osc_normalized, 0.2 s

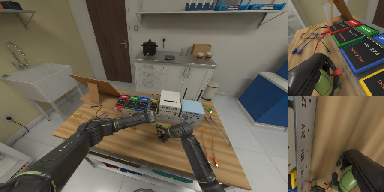R 471 -50 56, 52 79 -33, -14 -30 -94, 9, tips 18 29 106, 18 64 107, 6 43 74, -10 40 66, -22 39 60. L 564 71 26, 41 -12 -90, -17 -98 5, 3, tips 17 -34 106, 18 -58 108, 7 -45 63, -10 -43 56, -22 -42 51. Base. Head 4 39. Camera 109 5 628, 77 5 -63, 7 -100 0

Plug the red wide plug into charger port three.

[0.000, 0.000, 0.000, 0.000, 0.000, 0.000, 0.80, 0.000, 0.000, 0.000, 0.000, 0.000, 0.000, 0.000, 0.000, 0.000, 0.000, 0.000, 0.000, 0.000, 0.000, 0.000, 0.004, 0.001, -0.004, 0.000, 0.000, 0.000, 1.00, 0.000, 0.000, 0.000, 0.000, 0.000, 0.000, 0.000, 0.000, 0.000, 0.000, 0.000, 0.000, 0.000, 0.000, 0.000, 0.000, 0.000, 0.000, 0.000, 0.000]
